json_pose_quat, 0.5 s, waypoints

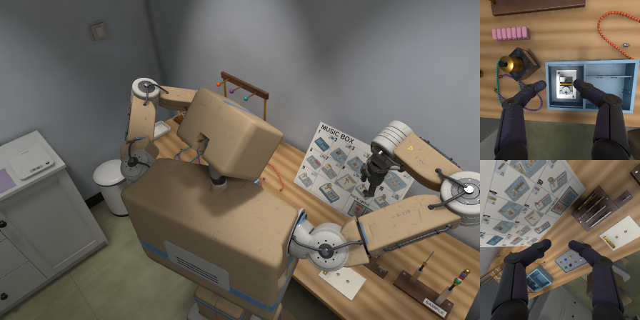R 395 -315 288, 30 11 -95, -87 -38 -32, 27, tips 0 -22 146, 0 22 146. L 481 302 153, 32 1 -95, -27 -96 -10, 44, tips 0 30 146, 0 -30 146. Base. Camera -396 -305 1069, 63 37 -69, 47 -88 -4
{"right": {"position": [0.395, -0.315, 0.288], "rotation": [0.129, -0.826, 0.540, -0.099], "gripper": 0.027, "thumb": [0.000, -0.022, 0.146], "index": [0.000, 0.022, 0.146]}, "left": {"position": [0.481, 0.302, 0.153], "rotation": [0.030, -0.976, 0.146, -0.160], "gripper": 0.044, "thumb": [0.000, 0.030, 0.146], "index": [0.000, -0.030, 0.146]}, "base": [0.000, 0.000, 0.000]}

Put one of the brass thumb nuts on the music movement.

{"right": {"position": [0.403, -0.349, 0.266], "rotation": [0.157, -0.601, 0.782, -0.047], "thumb": [0.000, -0.023, 0.146]}, "left": {"gripper": 0.043}}
